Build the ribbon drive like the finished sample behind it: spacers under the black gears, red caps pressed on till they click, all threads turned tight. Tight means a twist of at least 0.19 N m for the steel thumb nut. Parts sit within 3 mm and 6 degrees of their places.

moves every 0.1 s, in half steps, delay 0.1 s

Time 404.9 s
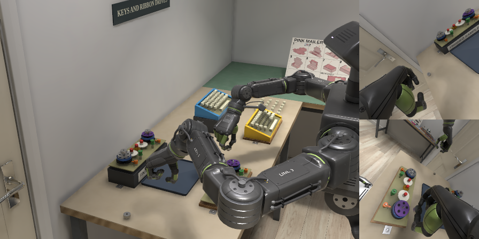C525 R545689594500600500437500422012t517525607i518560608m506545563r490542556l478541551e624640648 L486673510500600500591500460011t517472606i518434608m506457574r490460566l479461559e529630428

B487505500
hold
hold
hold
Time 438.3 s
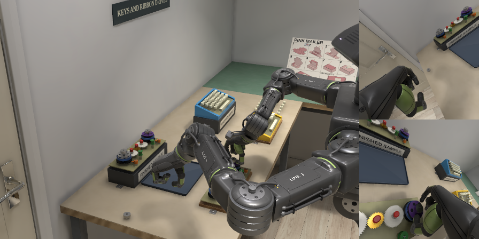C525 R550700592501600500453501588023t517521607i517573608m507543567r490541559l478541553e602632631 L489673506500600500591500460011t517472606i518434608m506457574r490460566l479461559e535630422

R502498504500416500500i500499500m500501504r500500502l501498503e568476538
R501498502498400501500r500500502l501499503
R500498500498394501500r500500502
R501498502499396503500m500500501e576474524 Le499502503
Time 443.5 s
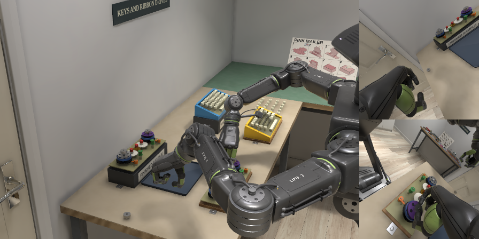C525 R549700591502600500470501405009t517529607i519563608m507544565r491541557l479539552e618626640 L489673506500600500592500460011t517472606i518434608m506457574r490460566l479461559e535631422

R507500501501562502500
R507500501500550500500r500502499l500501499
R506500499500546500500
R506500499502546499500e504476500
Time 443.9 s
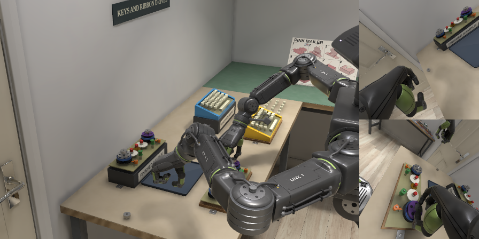C525 R549700592501600500428501431010t517529607i519563608m507545563r490542557l478540552e624619641 L489673506500600500591500460011t517472606i518434608m506457574r490460566l479461559e535630422

R508500499502546499500e508502503
R508500499500548500500
R508500499500550500500
R508500499500550500500
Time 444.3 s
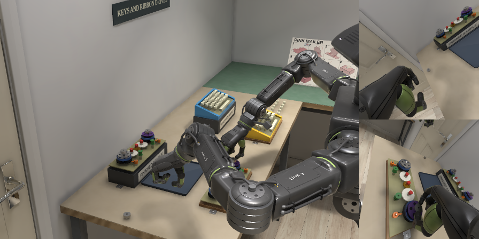C525 R549700592502600500408501460010t517529607i519563608m507545563r490543556l478541551e626617642 L489673506500600500591500460011t517472606i518434608m506457574r490460566l479461559e535629422

R507500497502562499500
R507500497502580499500
R507500497501592502500e449532487
R506500498503602501500e421524473
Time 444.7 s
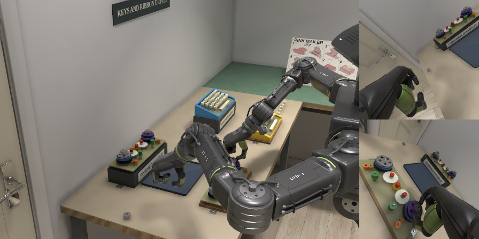C525 R550700592502600500400502507010t517529607i519563608m507545563r490543556l478541551e625625642 L489673506500600500591500460011t517472606i518434608m506457574r490460566l479461559e535629422

R505500496502606499500
R505500496502608499500e405526456
R505500496502596499500
R503500497502568499500
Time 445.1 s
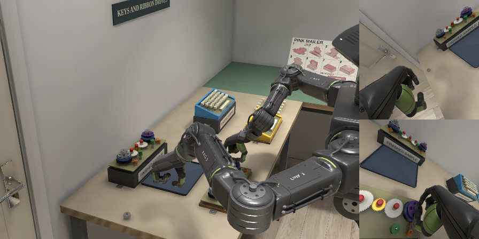C525 R550700592501600499434501575010t518529607i519563608m507545563r490543556l478541551e608630635 L489673506500600500591500460011t517472606i518434608m506457574r490460566l479461559e535629422

R503500497502540499500
R502500499502518499500
R502500499
R502500499500500500500
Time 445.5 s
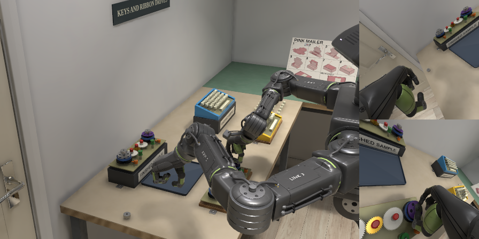C525 R551700592501600500464500593010t517529607i519563608m507545563r490543556l478541551e600634630 L489673506500600500591500460011t517472606i518434608m506457574r490460566l479461559e535629422

hold
R502500499500498500500t502512494i501488494
R502500499500494500500t500501500i500499500
R502500499500492500500t500498500i500502500
R502500499500490500500t500495501i501504500
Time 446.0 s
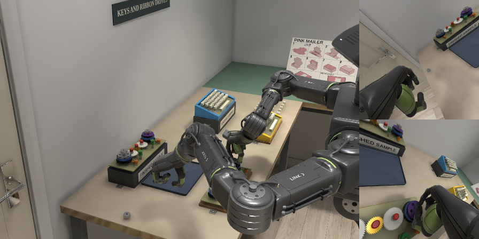C525 R551700592501600500463501593010t517529607i518563608m507545563r490543556l478541551e600634630 L489673506500600500591500460011t517472606i518434608m506457574r490460566l479461559e535629422

R502500499500490500500t499491501i499509500m500499502r500499502l500499501
R502498499500490500500i498509499m500499506r500500504l500499503e503492503
R503498501500480500500t499497498i498505499r500499504l501498506e509484507
R501498502500458500500t500500498i499500499m500500506r500498507
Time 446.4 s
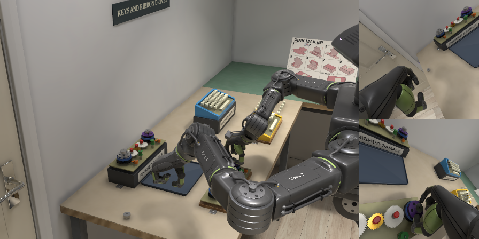C525 R551700591501600500457501590021t517521608i518572608m507544565r490542558l478540552e601633631 L489673506500600500591500460011t517472606i518434608m506457574r490460566l479461559e535629422

R502498504500434500500t500501499m500500506
R502496504500410500500i500499500r500499504l500501503
R501498502498398501500r500500502l500500502e587474541
R501498502498394501500
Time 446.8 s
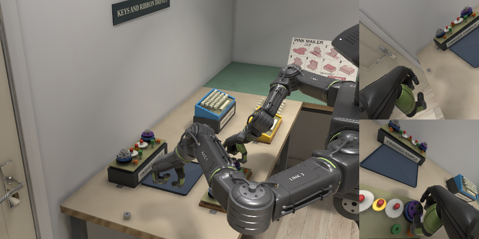C525 R550700592502600500421501561021t517521606i517572607m507543573r490540564l479539557e612629637 L489673506500600500591500460011t517472606i518434608m506457574r490460566l479461559e535629422

R500496500498398501500r500500501l500500501
R500498500498410501500e544464512
R499498498498422501500
R499496498498434501500e495452493
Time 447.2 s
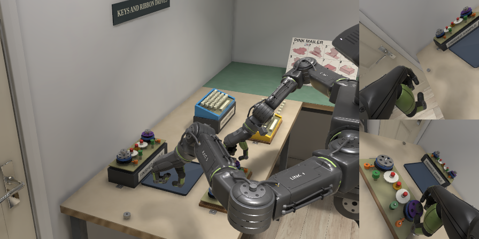C525 R550701592502600500400502491021t516522607i517572607m507543574r490540566l478539559e626623642 L489673506500600500591500460011t517472606i518434608m506457574r490460566l479461559e535629422

R500496500498446501500
R500498500499454503500
R500498500501458502500e493496499
R500498500500458500500
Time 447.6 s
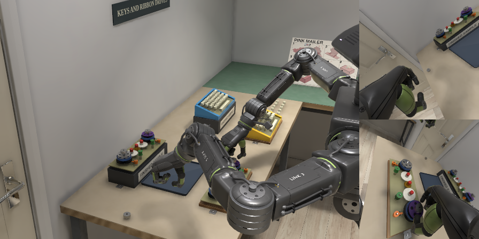C525 R550700592501600500413501451021t516522607i517572607m507543574r490540566l478539559e624614641 L489673506500600500591500460011t517472606i518434608m506457574r490460566l479461559e535629422

R502500499500450500500
R503500497500440500500
R503498497498436501500
R501496497498428501500
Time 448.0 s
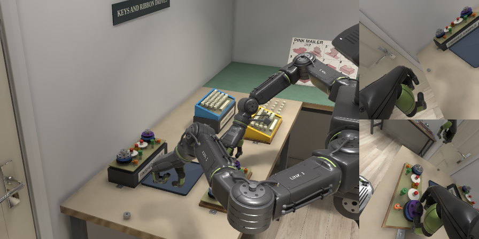C525 R549701592501600501437502423021t516522607i517572607m507543574r490540566l478539559e623620641 L489673506500600500591500460011t517472606i518434608m506457574r490460566l479461559e535629422

R501498497500412500500e444530480
R502498495500400500500
R502498495498394501500e414516461
R503498497500392500500
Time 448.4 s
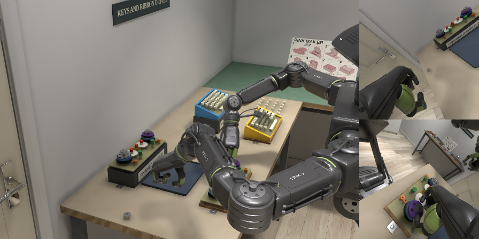C525 R549700591501600500494500400021t516522607i517572607m507543574r490540566l478539559e613628638 L489673506500600500591500460011t517472606i518434608m506457574r490460566l479461559e535629422

R504498498500392500500
R506498498500392500500e422504444
R506500499502394499500
R504500500503392501500e443490448
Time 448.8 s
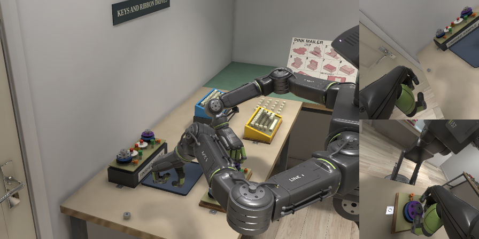C525 R550700590501600499568498427021t516522607i517572607m507543574r490540566l478539559e596630627 L489673506500600500591500460011t517472606i518434608m506457574r490460566l479461559e535629422

R504500500503392501500
R505496502502402499500e464486461
R505498502500428500500
R503500503500456500500
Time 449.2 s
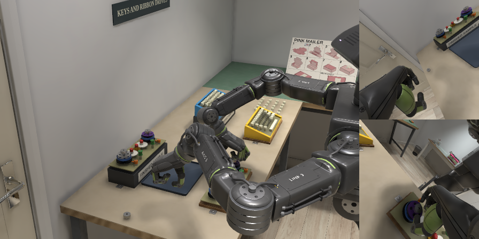C525 R550700590501600500600499496021t516522607i517572607m507543574r490540566l478539559e587628618 L489673506500600500591500460011t517472606i518434608m506457574r490460566l479461559e535629422

R503500503500476500500
R503498501501488502500
hold
hold
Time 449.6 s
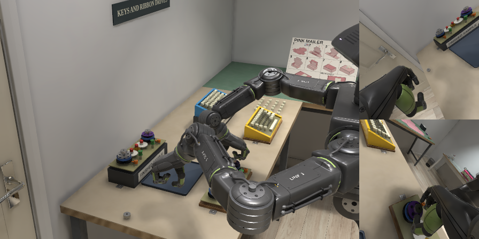C525 R550700591501600500598499519021t516522607i517572607m507543574r490540566l478539559e585627616 L489673506500600500591500460011t517472606i518434608m506457574r490460566l479461559e535629422

R503498501500504500500t500504500i500497500
R501498502500508500500t501505500i501495500
R503498501500508500500
R503498501500508500500i501495501
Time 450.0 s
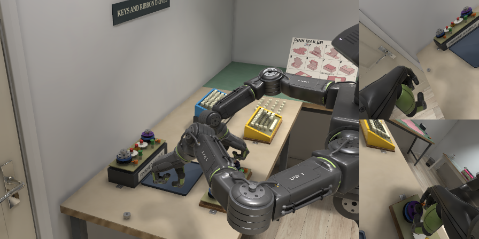C525 R550700591501600500599499516017t517524607i517570607m507543574r490540566l478539559e585627616 L489673506500600500591500460011t517472606i518434608m506457574r490460566l479461559e535629422

R503498501500508500500t500502500i500495501
R503498501500508500500i500495500
R503498501500508500500t500503500i500494500
R502500499500512500500t500502498i501496497
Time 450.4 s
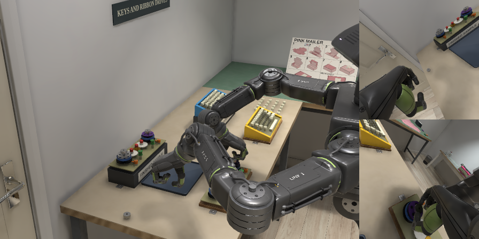C525 R550700591501600500599499511012t517527607i518564608m507543574r490540566l478539559e586627617 L489673506500600500591500460011t517472606i518434608m506457574r490460566l479461559e535629422

R502500499500532500500t501510495i502489494m500500497r500500497l501500498e507500506
R500500500500556500500t502518491i504483489 Le499510503
R501498502500580500500t502514494i503486493m500500497r500500497l501501497
R502498504501598502500t502509496i502490495m500500497r500500497e539512540
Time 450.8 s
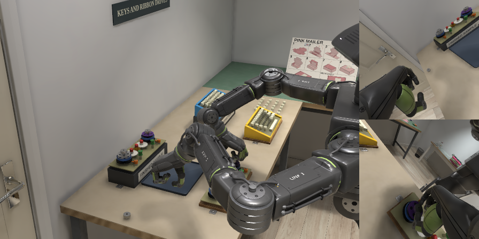C525 R550700590501600500599499486010t517528606i518563608m507544572r490540564l479539558e587628618 L489673506500600500591500460011t517472606i518434608m506457574r490460566l479461559e535630422

R502498504501604502500m500500497r500500497l501500498
R502498504500608500500t502511494i502487493m500500497r500500497l500500498e563504551
R502498506500608500500t502513493i503486492m500500497r500500497l500500498
R504500505500606500500t502515492i503484491m500500497l500500498e576494550
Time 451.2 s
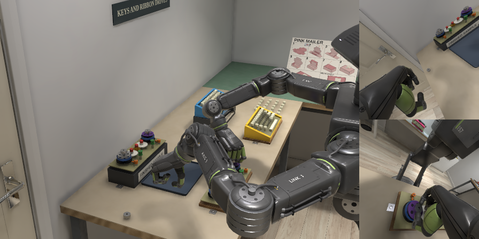C525 R549700590501600500562500422010t517529607i518563608m507544568r490540561l479540555e597630628 L489673506500600500591500460011t517472606i518434608m506457574r490460566l479461559e535630422

R504500505500606500500t503517491i503482489m500500497r500501497l500501498
R506498504500606500500t503518490i502481488m500500497l500501498e583482543
R506498504501600502500m500501498l500501498
R506498504501592502500r499501499
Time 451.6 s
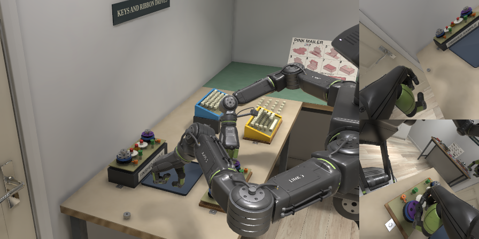C525 R549700591502600500487500401009t516529607i518563608m507544564r490541558l479541553e614627638 L489673506500600500591500460011t517472606i518434608m506457574r490460566l479461559e535630422

R507498501501580502500e542466512
R507498501500560500500
R506498499500548500500t506517490i500481488m500501499r500501499l500501499
R506498499502546499500
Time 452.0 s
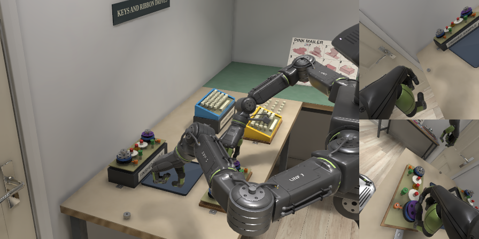C525 R549700592501600500434501425009t514530607i521563608m507545563r490542557l478541551e624621641 L489673506500600500591500460011t517472606i518434608m506457574r490460566l479461559e535630422

R508500499502546499500e504476498
R508500499502546499500e507502501
R508500499500546500500e510520504
R507500497501548502500
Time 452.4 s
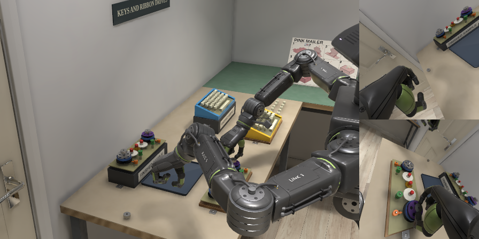C525 R549700592502600500412501452010t515530607i520564608m507545562r490542556l478542551e625616641 L489673506500600500591500460011t517472606i518434608m506457574r490460566l479461559e535630422

R506498498503550501500
R507500497502562499500t506517490r500501500
R506500498502580499500e472534495
R507498497503594501500
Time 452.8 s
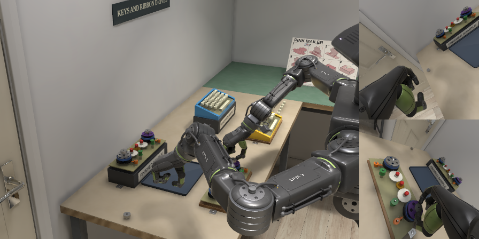C525 R550700592502600499400502490010t516530607i520564608m507545562r490542556l478542551e627623642 L489673506500600500591500460011t517472606i518434608m506457574r490460566l479461559e535630422

R507498495503600501500e421522473
R504500494502604499500e406522462
R504500494502606499500
R502498495502594499500e416528451
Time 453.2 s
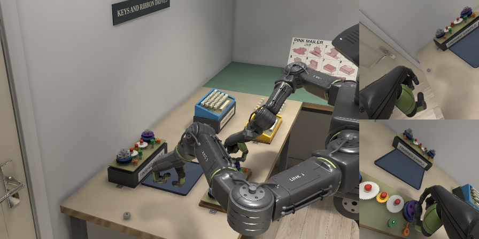C525 R551700592501600499420502560010t518529607i520564608m507545562r490543556l478542551e613629637 L489673506500600500591500460011t517472606i518434608m506457574r490460566l479461559e535630422

R500498496502570499500
R500498496502542499500
R499498498502518499500
R499498498
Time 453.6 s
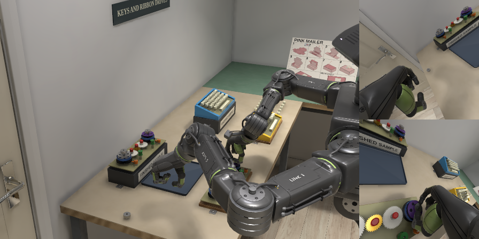C525 R551700592501600499463501593010t518529607i520564608m507545562r490543556l478542551e601633630 L489673506500600500591500460011t517472606i518434608m506457574r490460566l479461559e535630422

hold
hold
R499498498500494500500t503511496i501488494
R499498498501490502500t500501500i500499500
R499498498501490502500t500498500i500502500
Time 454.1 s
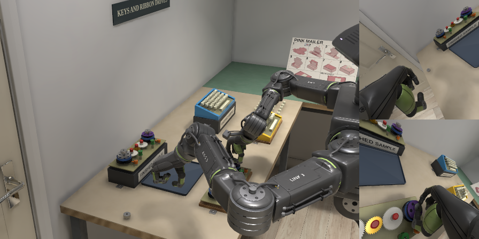C525 R551700592501600499464501593010t518529607i520564608m507545562r490543556l478542551e601633630 L489673506500600500591500460011t517472606i518434608m506457574r490460566l479461559e535630422

R499500498502492499500t499495501i500504500
R499500498502490499500t499492500i499508499m500499502r500499502l500499501
R500498500500484500500t499492500i498508499m500498507r500498504l500499503
R503496501500466500500t499497499i498505500m500498507r500497505l501498506
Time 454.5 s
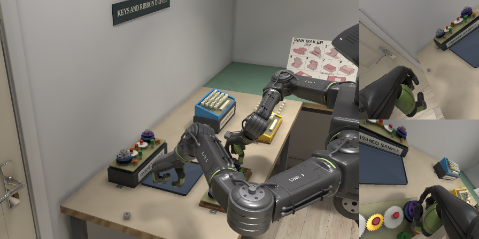C525 R550701592501600500457500591017t518524608i519568608m507545563r490543556l478542551e601633630 L489673506500600500591500460011t517472606i518434608m506457574r490460566l479461559e535630422

R503496501500444500500i498501500m500499507r500499506l501499504e540476527
R501498502500420500500m500500505
R501498502498402501500m500500504r500500504l500500502
R501498502498394501500e591476540
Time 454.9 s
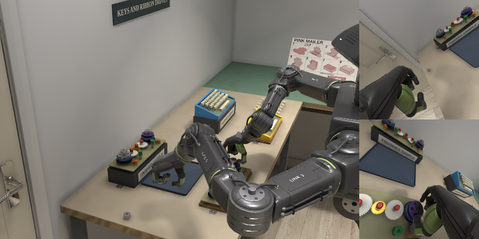C525 R550701592502600500426501567022t517521607i517573608m507543571r490541563l479540556e609629636 L489673506500600500591500460011t517472606i518434608m506457574r490460566l479461559e535630422

R501498502498394501500r500500502
R500498500498406501500l500500502e555468516
R500498500498420501500r500500501e527456506
R499496498498428501500
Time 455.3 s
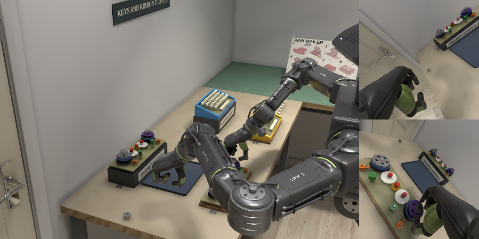C525 R550701592502600500400502497021t517521607i517572608m507543574r490541565l478540558e625624642 L489673506500600500591500460011t517472606i518434608m506457574r490460566l479461559e535630422

R499496498498440501500l501499501
R500496500499450503500
R501498502501456502500
R500498500500458500500e496510502
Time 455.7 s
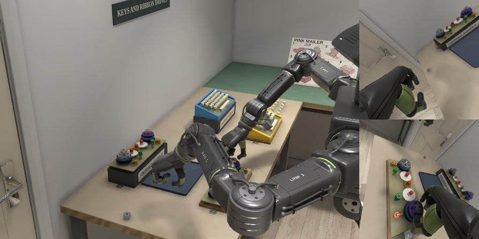C525 R550701592501600500412501453021t517521607i517572608m507543574r490540566l479539559e625615641 L489673506500600500591500460011t517472606i518434608m506457574r490460566l479461559e535630422

R499498498500456500500
R502500499500446500500
R504500498500438500500
R503498497498432501500
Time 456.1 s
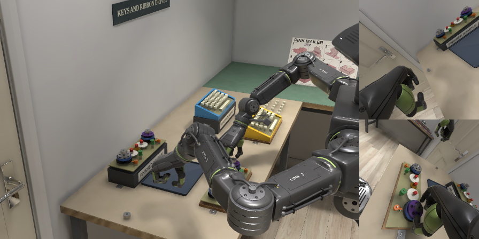C525 R549701592501600501433502426021t517521607i517572608m507543574r490540566l479539560e624620641 L489673506500600500591500460011t517472606i518434608m506457574r490460566l479461559e535630422

R502498495498418501500e452536485
R502498495500402500500
R500498496500394500500e414520463
R503498497500392500500
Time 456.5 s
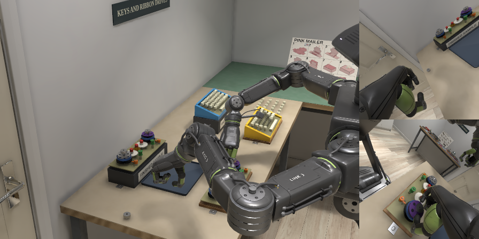C525 R549701591501600500487500401021t517521607i517572608m507543574r490540566l479539560e615628638 L489673506500600500592500460011t517472606i518434608m506457574r490460566l479461559e535630422

R503498497500392500500e415508449
R504498498500394500500
R506498499500392500500e426500444
R506500499502392499500
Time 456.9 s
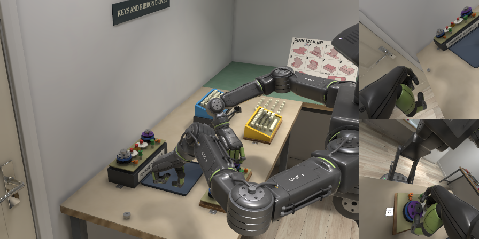C525 R549700591501600499562499421021t517521607i517572608m507543574r490540566l479539560e598630628 L489673506500600500591500460011t517472606i518434608m506457574r490460566l479461559e535630422

R504498500502392499500e445486447
R504498500500396500500
R505498502501418502500
R505500502503444501500
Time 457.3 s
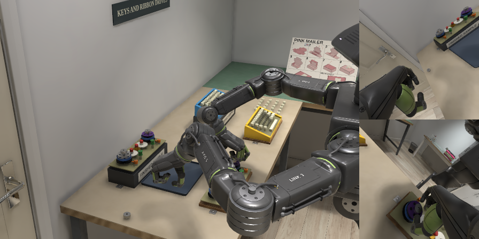C525 R550700590501600499599499490021t517521607i517572608m507543574r490540566l479539560e587628618 L489673506500600500591500460011t517472606i518434608m506457574r490460566l479461559e535630422

R503498503502468499500
R503498503500484500500
hold
hold
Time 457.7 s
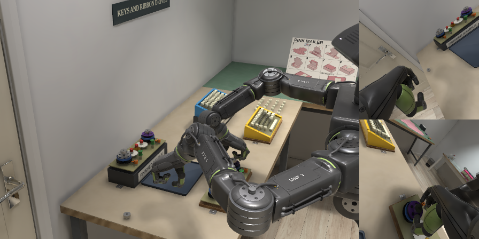C525 R550700590501600500598499519021t517521607i517572608m507543574r490540566l479539560e585627616 L489673506500600500591500460011t517472606i518434608m506457574r490460566l479461559e535630422

R502498499500500500500
hold
hold
R503500501
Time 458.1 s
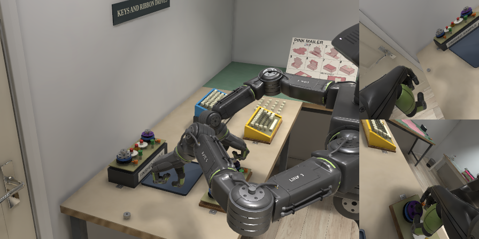C525 R550700590501600500598499519021t517521607i517572608m507543574r490540566l479539560e585627616 L489673506500600500591500460011t517472606i518434608m506457574r490460566l479461559e535630422

hold
hold
hold
R503498501500504500500t501505500i501495500
R503498501500508500500
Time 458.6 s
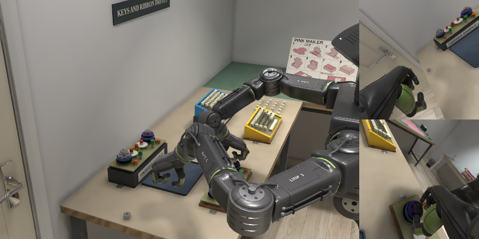C525 R550701590501600500598499519021t517522607i517572608m507543574r490540566l479539560e585627616 L489673506500600500591500460011t517472606i518434608m506457574r490460566l479461559e535630422

R503500503500508500500i500495500
R503500501500506500500i500495500
R503498501500506500500t500501500i500495500e497496497
R503498501500508500500t500502500i501495500
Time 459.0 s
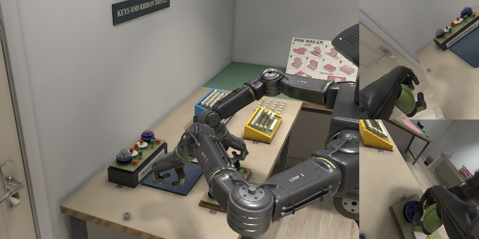C525 R550701591502600500599498513013t518526607i517565608m507543574r490540566l479539560e585628617 L489673506500600500591500460011t517472606i518434608m506457574r490460566l479461559e535630422

R503498501501508502500t500503500i501495500
R503498501501508502500t500502498i501496498
R503498501500510500500t501510495i502490494m500500498r500500498l500500498
R501498502500514500500t502518491i503483489m500500497r500500497
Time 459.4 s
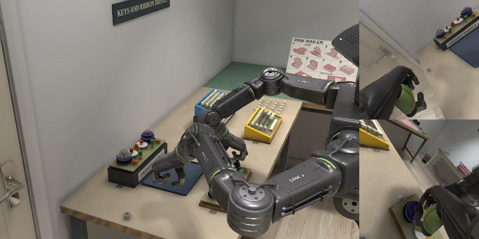C525 R550701591501600500600499507011t517527607i518563608m507543574r490540566l479539560e586627617 L489673506500600500591500460011t517472606i518434608m506457574r490460566l479461559e535630422

R500498500500534500500t502520491i503482489m500500497l501500497
R501498502500558500500t502521490i503479487m500500497r500500497
R502498504500582500500m500500497r500500497l501500497e527506528
R502500504501600502500m500500497r500500497
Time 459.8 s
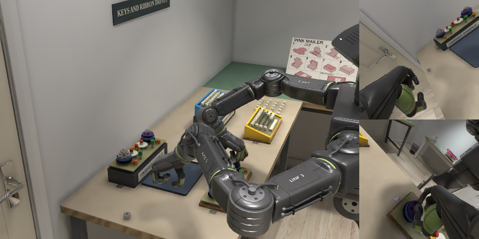C525 R550701590502600500597499475009t517529607i519563608m507543570r490540563l480539556e587629619 L489673506500600500591500460011t517472606i518434608m506457574r490460566l479461559e535630422

R501500502501608502500m500500497r500500497l500500498
R502498504500608500500t503520489m500500497r500500497l500500498e566502552
R502500504500608500500
R502500504501610502500m500500497r500501498l500501498e580492551 Le498500501
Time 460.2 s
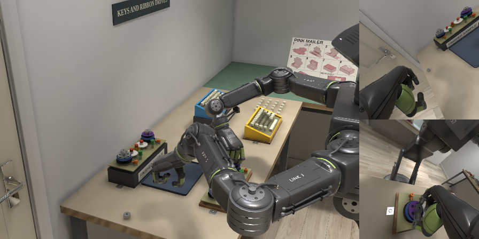C525 R549701591502600500549500413009t517529607i518563609m507543566r491540559l479539553e598630629 L489673506500600500591500460011t517472606i518434608m506457574r490460566l479461559e535630422

R502498506501610502500
R502498506501608502500e584482540
R502498506501598502500m500501499r499501499l500501499
R504500505501590502500e554466518
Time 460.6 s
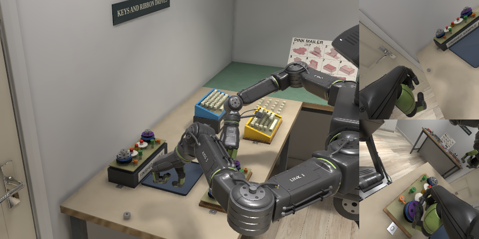C525 R549701591502600501472501404009t517529607i518563609m507543564r491541558l479540552e616627639 L489672506500600500591500460011t517472606i518434608m506457574r490460566l479461559e535630422

R504498505501578502500 Le499506503
R503498503500558500500m500501500r500501499l500501499
R503498503498538501500e514488503
R503498503501518502500
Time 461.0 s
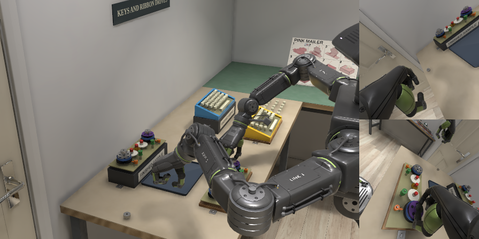C525 R549701591502600500429501430010t516529607i518563609m507545563r490542556l478542551e624620641 L489673506500600500591500460011t517472606i518434608m506457574r490460566l479461559e535630422

R503498503501506502500
hold
hold
R503498503502522499500e504502500
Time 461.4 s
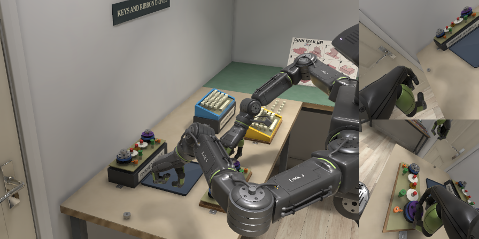C525 R549701592501600499425500434010t516529607i518564609m507545563r490542556l478542551e625620642 L489673506500600500591500460011t517472606i518434608m506457574r490460566l479461559e535630422

R505500502504544498500e512512503 Le500496500
R505498502502548499500e518520507
R503498503500544500500
R503498503501528502500
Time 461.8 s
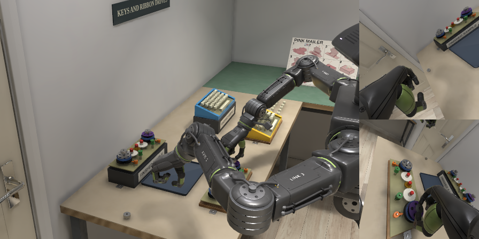C525 R549701592502600500410501457010t515529607i518564609m507545563r490542556l478542551e628622642 L489673506500600500591500460011t517472606i518434608m506457574r490460566l479461559e535629422

hold
Rt506520489r500501499
hold
R503498503500506500500
